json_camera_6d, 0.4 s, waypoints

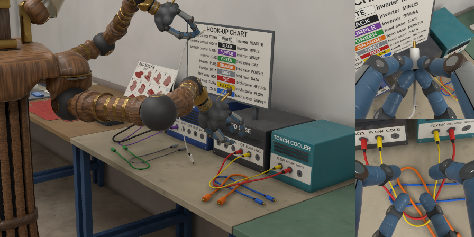R 206 70 2091, 56 65 51, -12 68 -73, 47, tips 0 -42 179, 42 0 179, 0 24 179, -25 0 179. L 65 -352 2230, 83 50 25, 48 -40 -78, 8, tips 0 19 180, 17 0 180, 4 -8 173, -8 5 173. Base. Camera 821, 1 -96 -26
{"right": {"position": [0.206, 0.070, 2.091], "rotation": [0.820, -0.346, -0.455, -0.118, 0.677, -0.727], "gripper": 0.047, "thumb": [0.000, -0.042, 0.179], "index": [0.042, 0.000, 0.179], "middle": [0.000, 0.024, 0.179], "ring": [-0.025, 0.000, 0.179]}, "left": {"position": [0.065, -0.352, 2.230], "rotation": [0.293, -0.767, 0.572, 0.483, -0.397, -0.780], "gripper": 0.008, "thumb": [0.000, 0.019, 0.180], "index": [0.017, 0.000, 0.180], "middle": [0.004, -0.008, 0.173], "ring": [-0.008, 0.005, 0.173]}, "base": [0.000, 0.000, 0.000]}

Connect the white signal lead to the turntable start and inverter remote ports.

{"right": {"position": [0.186, 0.065, 2.114], "rotation": [0.801, -0.336, -0.495, -0.166, 0.670, -0.723], "gripper": 0.047, "thumb": [0.000, -0.042, 0.179], "index": [0.042, 0.000, 0.179], "middle": [0.000, 0.024, 0.178], "ring": [-0.025, 0.000, 0.178]}, "left": {"position": [0.022, -0.320, 2.270], "rotation": [0.289, -0.759, 0.583, 0.527, -0.382, -0.759], "gripper": 0.000, "thumb": [0.000, 0.016, 0.178], "index": [0.013, 0.000, 0.178], "middle": [-0.001, 0.000, 0.167], "ring": [0.003, 0.001, 0.166]}, "base": [0.000, 0.000, 0.000]}
